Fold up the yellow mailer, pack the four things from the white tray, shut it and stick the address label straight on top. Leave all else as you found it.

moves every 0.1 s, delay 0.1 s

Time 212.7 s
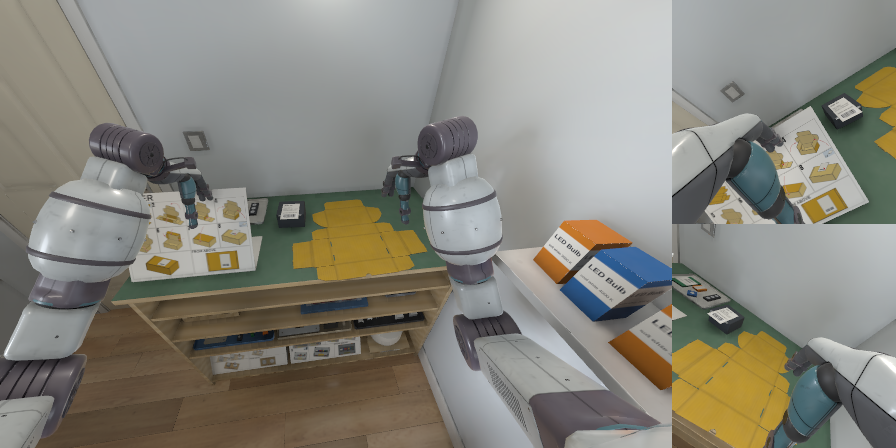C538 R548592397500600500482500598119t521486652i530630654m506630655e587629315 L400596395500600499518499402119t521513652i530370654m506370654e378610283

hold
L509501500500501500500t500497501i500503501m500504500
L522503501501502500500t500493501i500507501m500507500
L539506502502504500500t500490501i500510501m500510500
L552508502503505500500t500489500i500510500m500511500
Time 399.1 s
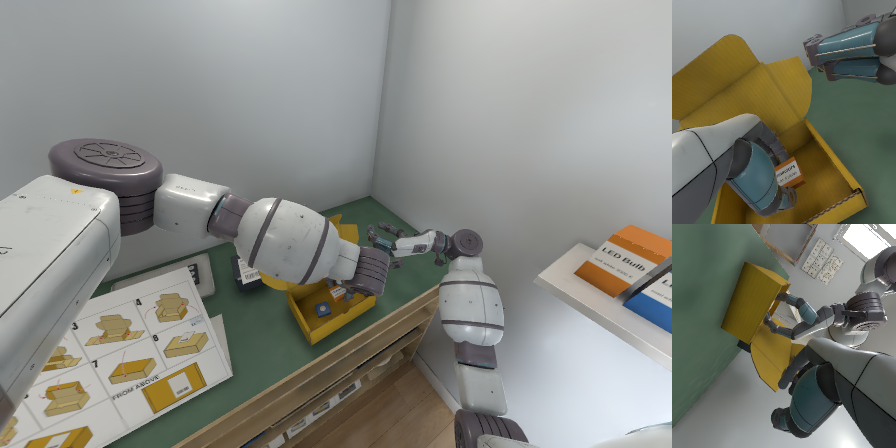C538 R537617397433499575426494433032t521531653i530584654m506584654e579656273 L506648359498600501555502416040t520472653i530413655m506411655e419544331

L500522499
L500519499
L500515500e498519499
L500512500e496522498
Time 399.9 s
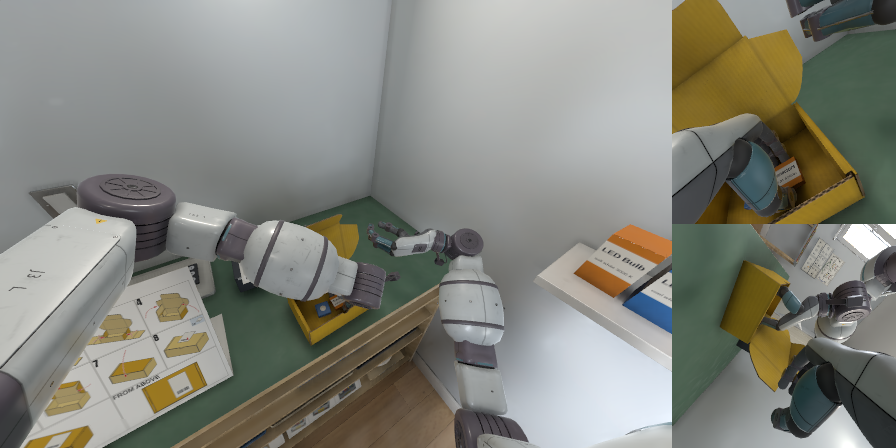C538 R537616397433499575426494433032t521531653i530584654m506584654e579656274 L506657359499600501555502416039t520472653i530412655m506411655e418556330

hold
L500501501500500500500
hold
hold
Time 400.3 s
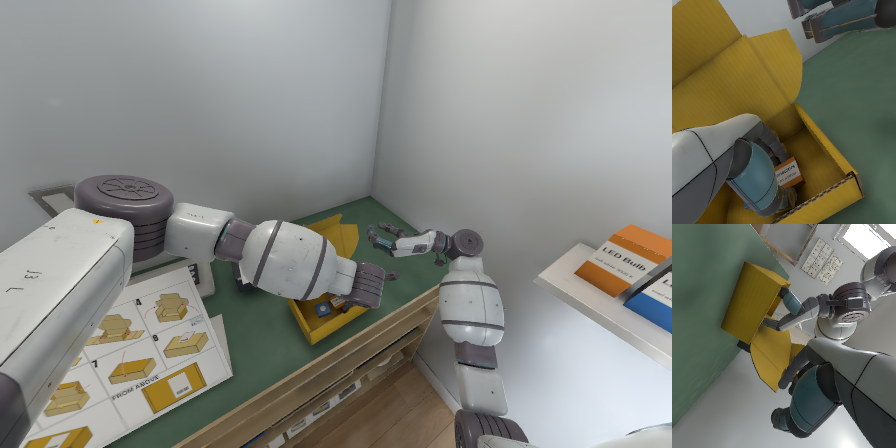C538 R537617397433499575426494433032t521531653i530584654m506584654e579656273 L506657359500600500554500416040t520472653i530412655m506411655e417556330

hold
L500500500500500500500
hold
hold
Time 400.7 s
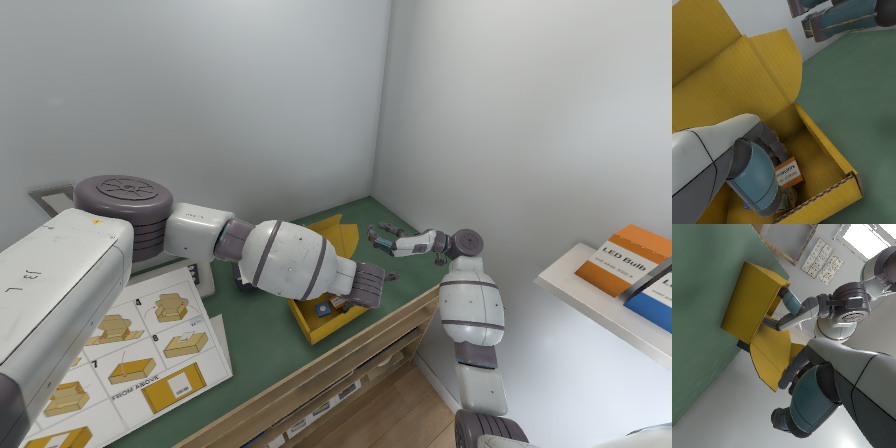C538 R537616397433499575426494433032t521531653i530584654m506584654e579656273 L506657359500600500554500416040t521472653i530412655m506411655e417556330

hold
hold
Lt501495499i500503499m500502499
Lt499500500i500499500m500499500
Lt500501500
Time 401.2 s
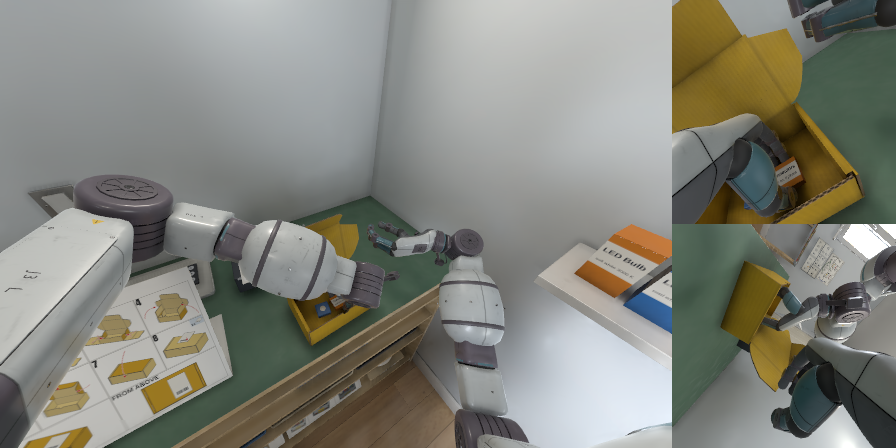C538 R537616397433499575426494433032t521531653i530584654m506584654e579656273 L506657359500600500554501416042t521473653i530411655m506410655e417556330

Lt500501500m500499500
Lt500501500i500499500m500499500
Lt500502500i500498500m500498500
Lt500506500i500494500m500495500
Li500496500m500496500
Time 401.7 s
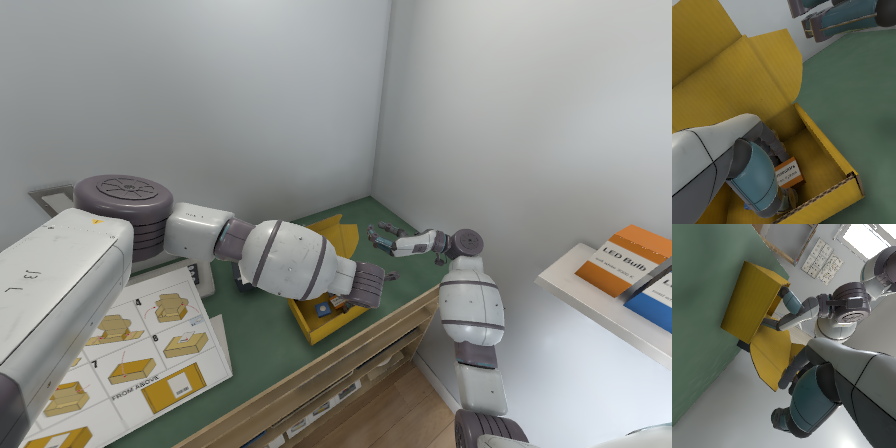C538 R537616397433499575426494433032t521531653i530584654m506584654e579656273 L506657359500600500554501416047t521475653i530408655m506408655e417556330

Lt501503500m500498500
hold
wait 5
L500500499501500501500
hold
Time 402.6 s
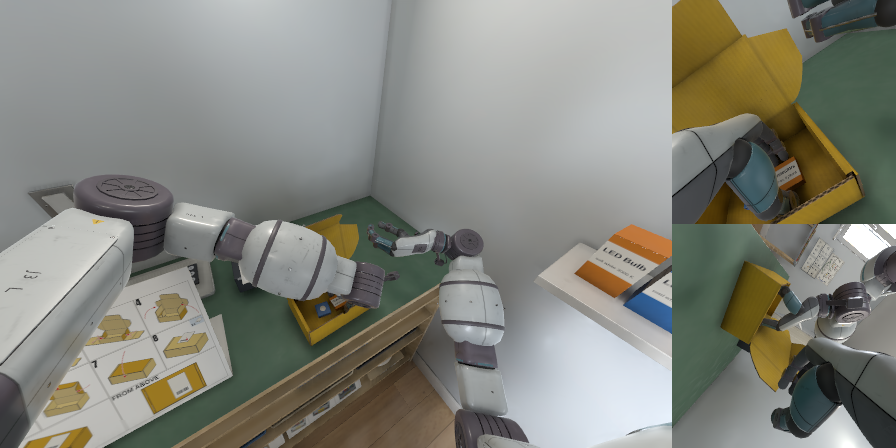C538 R537616397433499575426494433032t521531653i530584654m506584654e579656273 L506657359499600501554501416053t521479653i530406655m506405655e417556330

L501500499501499501500
hold
L500500500500500500500
hold
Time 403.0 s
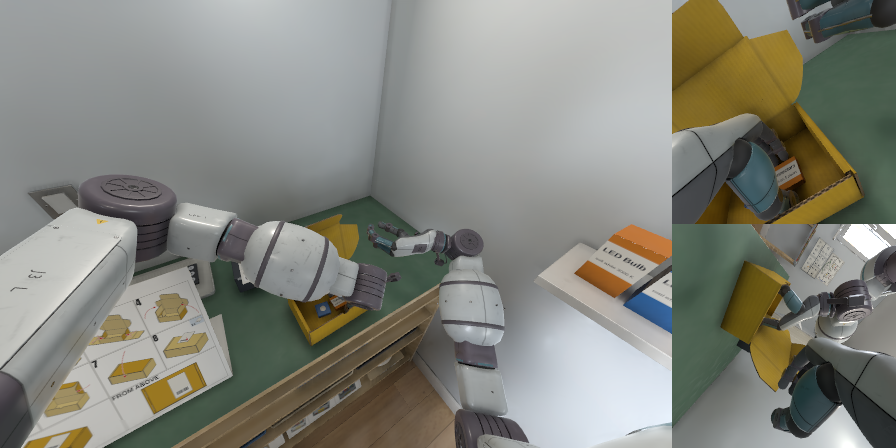C538 R537616397433499575426494433032t521531653i530584654m506584654e579656273 L506657358498600502555502416052t521478653i530406655m506405655e418556330

L500489500t500503500i500497500m500497500
L500472500t500507500i500493500m500493500
L499456501t500510500i500490500m500490500e493472500
L499452500t500511500i500489500m500489500e493467499
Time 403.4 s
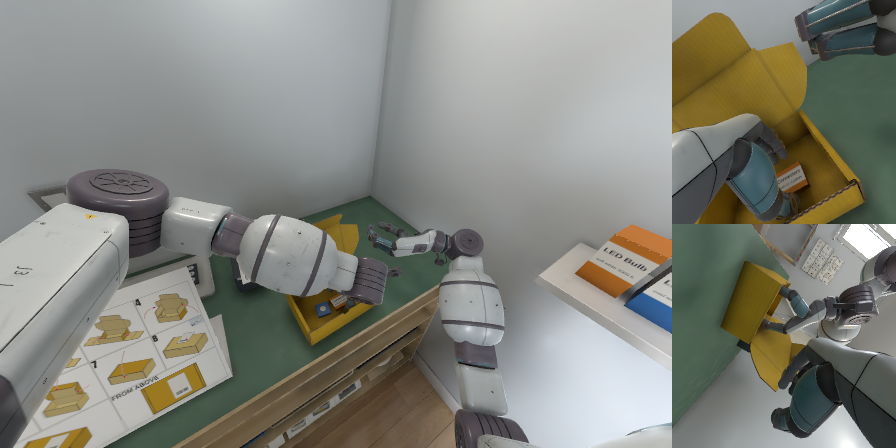C538 R537616397433499575426494433032t521531653i530584654m506584654e579656273 L506647358499600502555502416065t521484653i530399655m506399655e416550330

L501454494501498498500t500511500i500489500m500489500e492473498
L501460487503495495500t500510500i500490500m500490500e489483496
L493465480503491493500t500507500e483490494
L481463476503486493500e476489491
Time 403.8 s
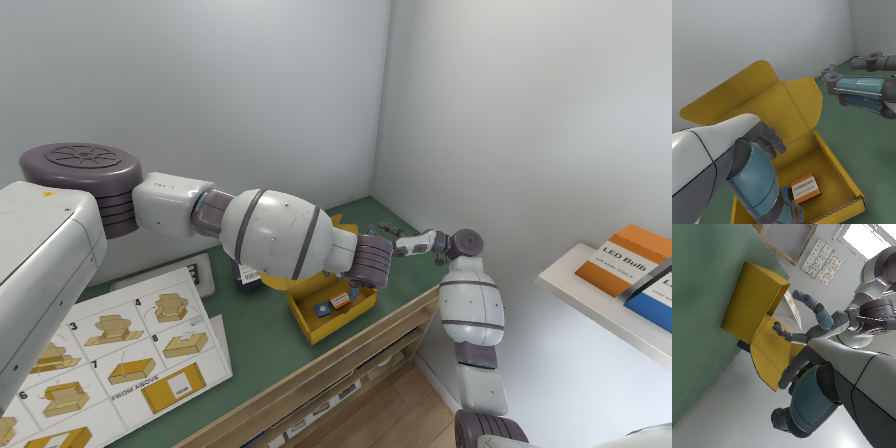C538 R536616396433499575426494433032t521531653i530584654m506584654e579656273 L506630354505600506560502420090t521497653i530386655m506386655e411542328

L465464477501483496500e469487486
L451469480498481499500e466474483
L442473483497480502500e467456480
L439474483496480502500e467449475
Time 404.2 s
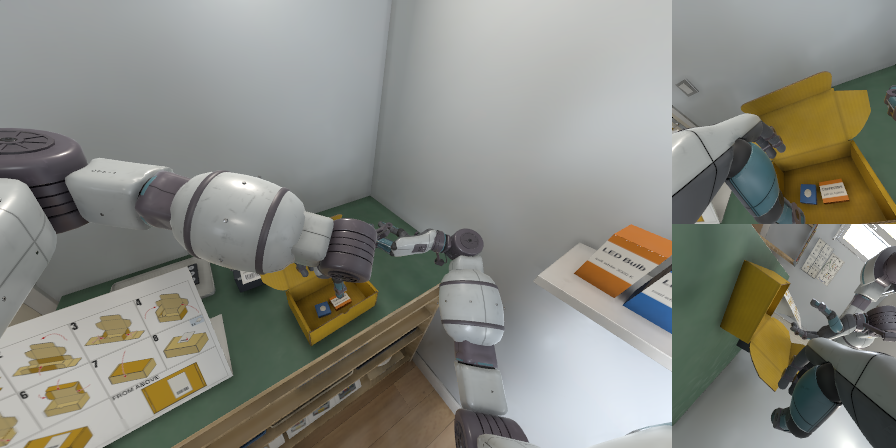C538 R537617397433499575426494433032t521531653i530584654m506584654e579656273 L488616346507599508579499438092t521498653i530386655m506386655e398531321

L439473484496480503500e464460472
L439473484496480503500e460476469
L440476486496480503500e464473468
L442476491496480503500e476454466
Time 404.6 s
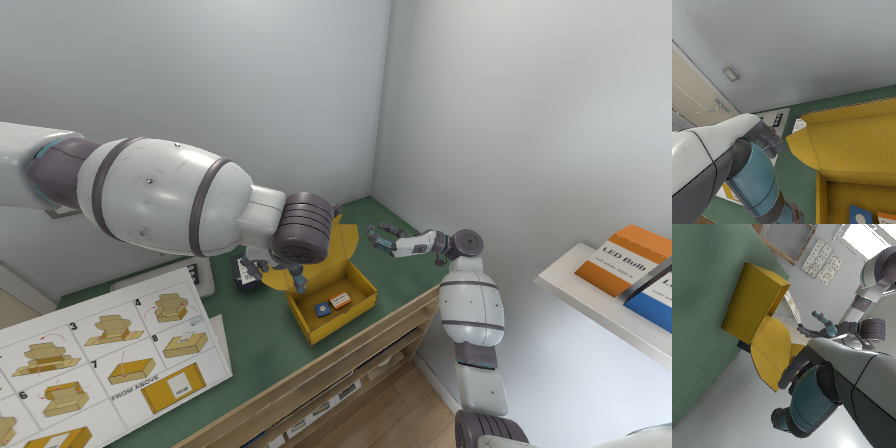C538 R537616397433499575426494433032t521531653i530584654m506584654e579656273 L463605339503600505592499462092t521498653i530386655m506386655e382518308

L449482506496480505500e495445474
L458488527496480507500e511457489
L466496547496480509500e518481506
L470501559495481510500e524500519
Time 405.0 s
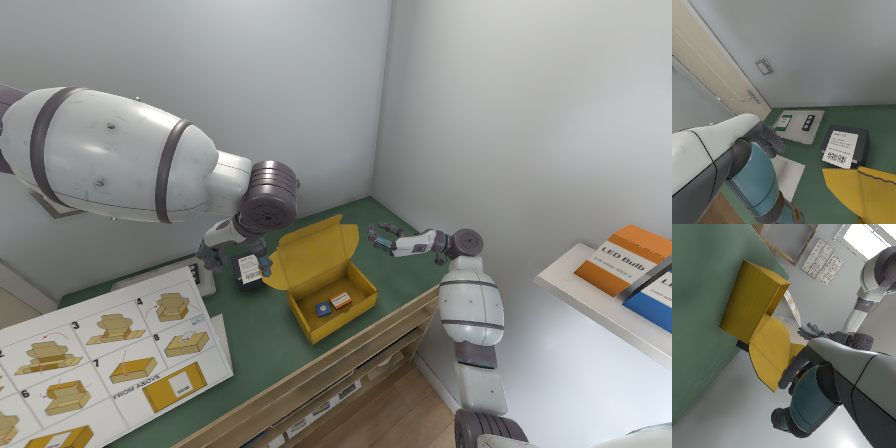C538 R536616397433499575426494433032t521531653i530584654m506584654e579656274 L445600348494600500599505489092t521498653i530386655m506386655e381502303

L471504564496481511500e531506526
L470503564497481511500e541498527
L466505554498483509500e534498521
L460508540500485506500e515506512
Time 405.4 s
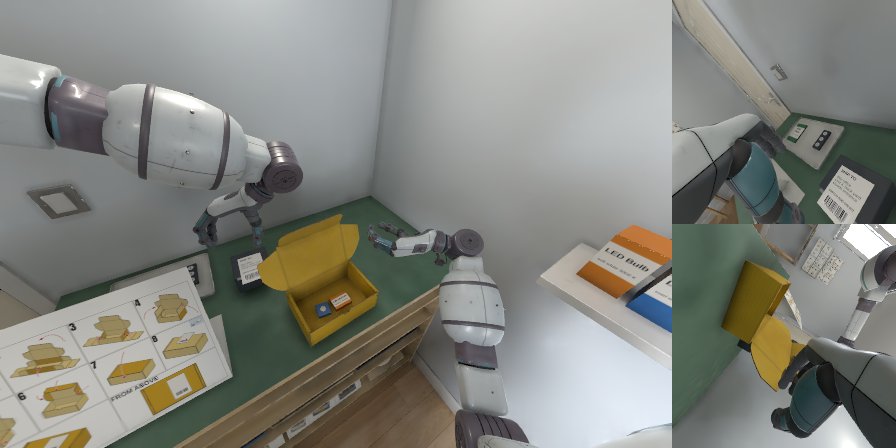C538 R536616397433499575426494434032t521531653i530584654m506584654e579656273 L432601371483598490597518514092t521498653i530386655m506386655e395502311

L449516520502488502500e489514499
L439521505504491499500e468514485
L432523495505492497500e453519475
L432526491504492496500e451523472
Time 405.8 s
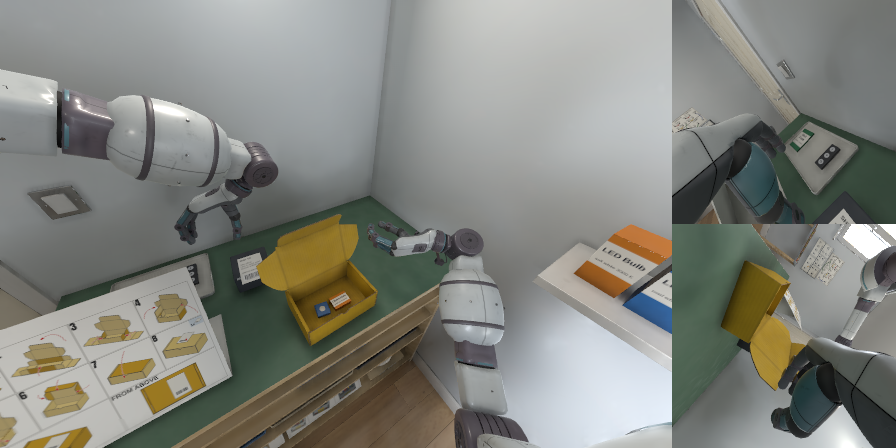C538 R536616397433499575426494433032t521531653i530584654m506584654e579656273 L410609375485598491594517529092t521498653i530386655m506386655e384508307

L434525491505492495500e454521470
L437521493505492496500e461513469
L438526490504492496500e466514471
L438527489504493496500e464525470
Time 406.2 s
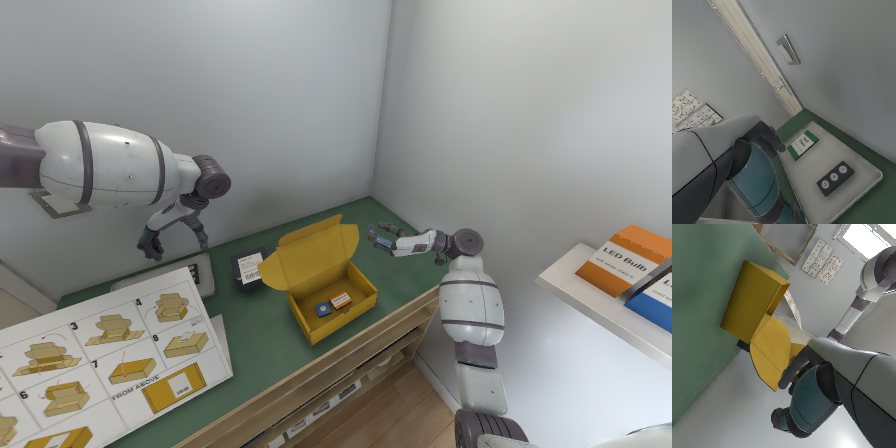C538 R537617397433499575426494433032t521531653i530584654m506584654e579656273 L384619372492600495591509540092t521498653i530386655m506386655e368516296

L439527487504494497500e464530468
L441532483502494498500e466537468
L443534481502494498500e471535469
L444534480502494499500
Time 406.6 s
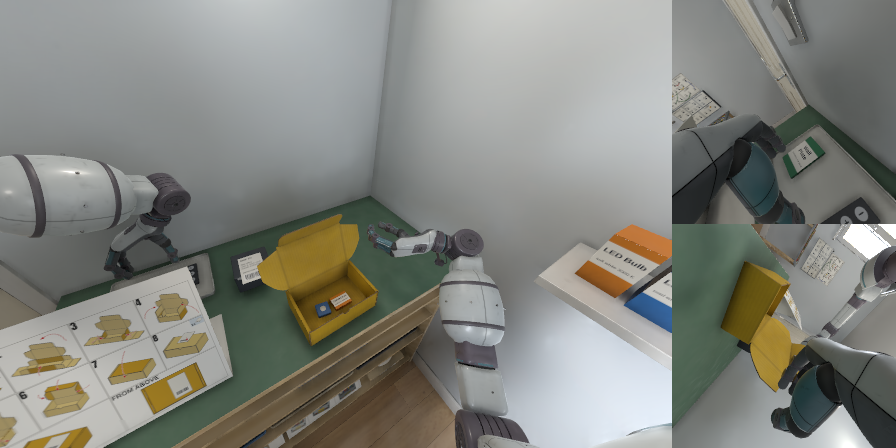C538 R537616397433499575426494433032t521531653i530584654m506584654e580656273 L360631366497600497587504549092t521498653i530386655m506386655e354529283

L448532480502494499500e480527474
L453530482502495499500e482527475
L466522487501497499500
L484509494501499500500
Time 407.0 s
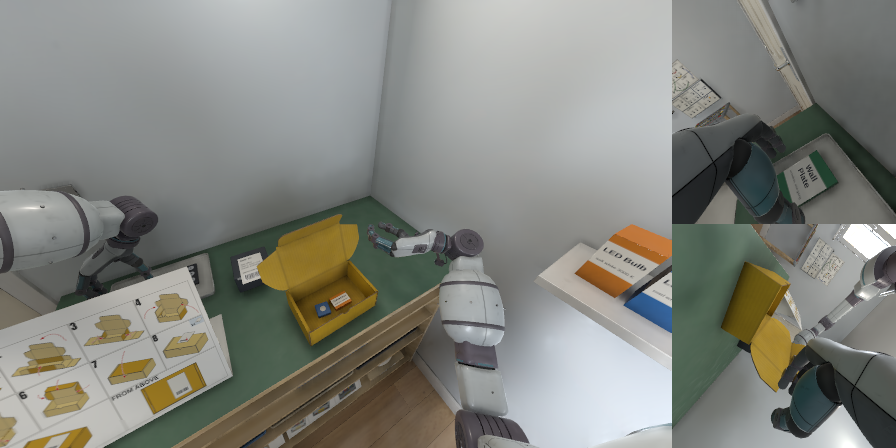C538 R537616396433499575426494433032t521531653i530584654m506584654e580656273 L340643358499600499584501555092t521498653i530386655m506385655e347539273

hold
hold
L502501500
hold
